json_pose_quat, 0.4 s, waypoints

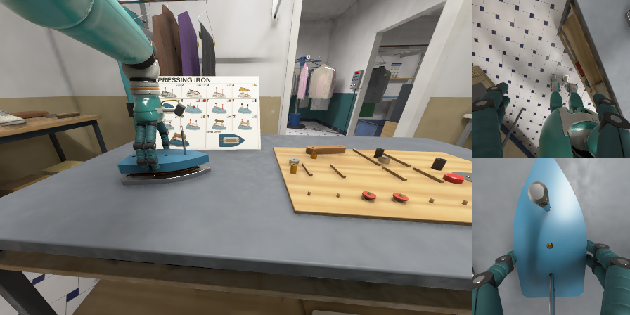R 563 -248 54, 0 0 -100, -68 73 0, 100, tips 0 -60 146, 12 57 147, -12 57 147. L 338 155 308, 0 0 -100, 0 -100 0, 126, tips 0 75 145, 12 -74 147, -12 -74 147. Base. Head -52 23. Camera 165 -73 212, 57 -72 -39, -78 -62 0
{"right": {"position": [0.563, -0.248, 0.054], "rotation": [0.002, 0.367, -0.930, 0.000], "gripper": 0.100, "thumb": [0.000, -0.060, 0.146], "index": [0.012, 0.057, 0.147], "middle": [-0.012, 0.057, 0.147]}, "left": {"position": [0.338, 0.155, 0.308], "rotation": [0.002, 1.000, 0.000, -0.001], "gripper": 0.126, "thumb": [0.000, 0.075, 0.145], "index": [0.012, -0.074, 0.147], "middle": [-0.012, -0.074, 0.147]}, "base": [0.000, 0.000, 0.000], "head": [-0.901, 0.401]}

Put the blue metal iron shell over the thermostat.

{"right": {"position": [0.563, -0.247, 0.051], "gripper": 0.085, "thumb": [0.000, -0.031, 0.145], "index": [0.012, 0.035, 0.147], "middle": [-0.012, 0.033, 0.147]}, "head": [-0.899, 0.400]}
